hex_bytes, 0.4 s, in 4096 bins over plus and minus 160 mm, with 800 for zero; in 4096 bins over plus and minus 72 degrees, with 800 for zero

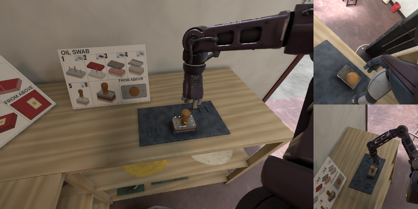R 123 340 360, -7 91 41, 15 42 -90, 64, tips 12 1 104, 20 78 106, 5 78 105, -8 33 56, -18 33 50. Camera 543, 0 72 69, 100 0 0

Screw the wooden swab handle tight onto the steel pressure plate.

done
